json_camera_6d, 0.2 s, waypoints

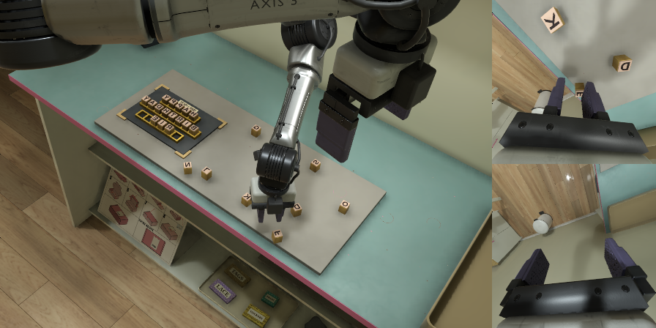R 129 -45 587, -6 68 74, 74 -46 48, 94. L 54 114 1267, -6 67 74, 99 -3 11, 31. Base. Camera 1082, 6 -67 -74
{"right": {"position": [0.129, -0.045, 0.587], "rotation": [-0.667, -0.575, 0.474, 0.743, -0.462, 0.484], "gripper": 0.094}, "left": {"position": [0.054, 0.114, 1.267], "rotation": [-0.095, -0.741, 0.665, 0.994, -0.030, 0.108], "gripper": 0.031}, "base": [0.000, 0.000, 0.000]}

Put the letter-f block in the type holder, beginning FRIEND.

{"right": {"position": [0.128, -0.045, 0.587], "rotation": [-0.667, -0.576, 0.474, 0.743, -0.462, 0.484], "gripper": 0.094}, "left": {"position": [0.074, 0.136, 1.256], "rotation": [-0.302, -0.716, 0.630, 0.952, -0.188, 0.243], "gripper": 0.031}, "base": [0.001, 0.000, 0.000]}
